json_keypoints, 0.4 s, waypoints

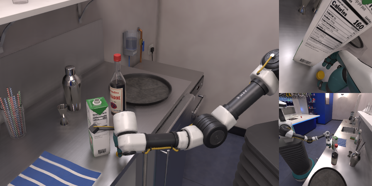R 572 -291 29, 0 0 -100, -17 -98 0, 41, tips 15 19 125, 24 75 125, 6 75 126, -10 40 66, -21 39 60. Camera 763 513 746, -27 -83 -49, -95 30 2
{"arm": {"points": [572.7, -290.5, 149.2, 577.6, -260.7, 29.1, 566.9, -321.1, 29.4], "thumb": [15.2, 18.7, 124.5], "index": [24.1, 74.9, 125.1], "middle": [6.2, 75.2, 125.7], "ring": [-10.1, 39.9, 66.0], "little": [-21.1, 39.5, 59.8]}}

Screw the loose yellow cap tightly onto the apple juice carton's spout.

{"arm": {"points": [572.7, -289.5, 134.2, 578.1, -259.5, 14.1, 567.5, -320.0, 14.2], "thumb": [15.3, 19.3, 124.5], "index": [24.4, 74.1, 125.8], "middle": [6.1, 74.8, 125.9], "ring": [-10.2, 39.9, 66.0], "little": [-20.8, 39.5, 59.9]}}
